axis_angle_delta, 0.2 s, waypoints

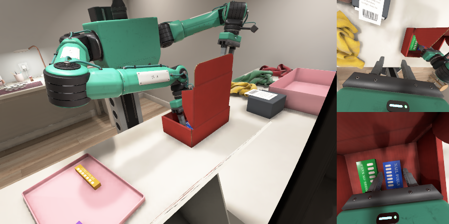R 525 -22 800, 34 -1 -94, 1 -100 2, 59. L 500 248 995, 0 -26 -97, 0 -97 26, 50. Base. Camera 940 -463 1184, -69 55 -46, 66 75 -9

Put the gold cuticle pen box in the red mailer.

right position: -0.8 0.0 2.5; rotation: 0.78 -0.63 0.00 0.1
left position: 0.0 0.0 0.0
base: 0.0 0.0 0.0
